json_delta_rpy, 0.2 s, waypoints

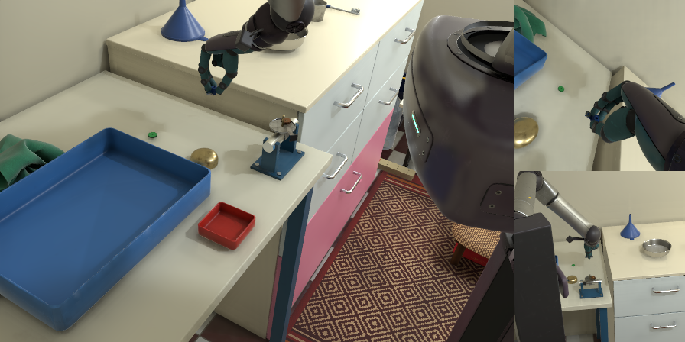R 455 -397 898, 15 -5 -99, 93 -33 15, 6, tips 15 35 124, 24 57 125, 6 56 125, -10 41 62, -21 39 56. Camera 247 475 1373, 10 -79 -61, -98 -18 7

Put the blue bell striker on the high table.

{"arm": {"position": {"x": 13.5, "y": -5.6, "z": -55.9}, "rotation": {"roll": -0.3, "pitch": -0.2, "yaw": -0.2}, "grip": 0.02, "thumb": {"thumb_x": 0.6, "thumb_y": 2.7, "thumb_z": -0.4}, "index": {"index_x": -0.4, "index_y": -1.9, "index_z": -0.6}, "middle": {"middle_x": -0.1, "middle_y": -1.6, "middle_z": -0.2}, "ring": {"ring_x": -0.1, "ring_y": 0.4, "ring_z": 0.4}, "little": {"little_x": 0.3, "little_y": 0.0, "little_z": 0.0}}}
